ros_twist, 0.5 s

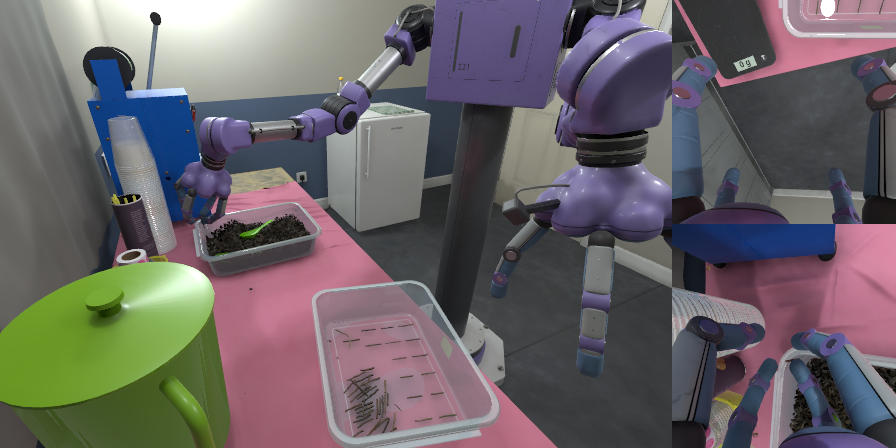R 733 -573 844, 13 -45 -88, -24 85 -47, 49, tips 0 -45 179, 26 0 183, 0 24 179, -26 0 183. L 763 347 984, 5 20 -98, 1 -98 -20, 195, tips 0 110 179, 110 0 179, 0 -110 179, -110 0 179. Camera 1220 286 1276, -71 -53 -46, -59 81 -1

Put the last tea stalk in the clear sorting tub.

right_twist: {linear: {x: 0.000, y: 0.000, z: 0.000}, angular: {x: 0.00, y: 0.00, z: 0.00}}
right_gripper: {position: 0.048}
right_thumb: {thumb_x: 0.000, thumb_y: 0.000, thumb_z: 0.000}
right_index: {index_x: -0.007, index_y: 0.000, index_z: 0.000}
right_middle: {middle_x: 0.000, middle_y: 0.000, middle_z: 0.000}
right_ring: {ring_x: 0.004, ring_y: 0.000, ring_z: 0.000}
left_twist: {linear: {x: 0.000, y: 0.000, z: 0.000}, angular: {x: 0.00, y: 0.00, z: 0.00}}
left_gripper: {position: 0.195}
left_thumb: {thumb_x: 0.000, thumb_y: 0.000, thumb_z: 0.000}
left_index: {index_x: 0.000, index_y: 0.000, index_z: 0.000}
left_middle: {middle_x: 0.000, middle_y: 0.000, middle_z: 0.000}
left_ring: {ring_x: 0.000, ring_y: 0.000, ring_z: 0.000}
